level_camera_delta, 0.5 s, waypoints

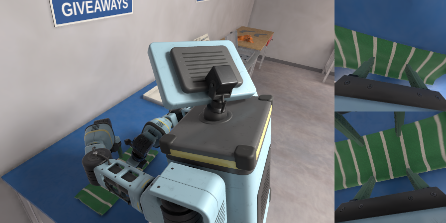R -106 835 711, -24 96 14, 50 0 86, 85. L -201 835 759, 24 96 -14, 49 1 87, 85. Base. Camera 1694, 4 56 83, 100 -8 0

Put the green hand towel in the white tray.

R501531501500500500503 L501533505500500500503
